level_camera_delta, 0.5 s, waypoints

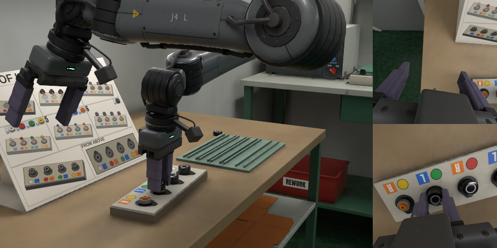R -57 384 1023, -5 100 8, 49 -4 87, 28. L -250 202 851, -42 90 11, 58 18 80, 94. Base. Camera 430, 0 24 97, 100 0 0

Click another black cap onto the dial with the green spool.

R500502500495500492473 L500500500500500500500 B500500500
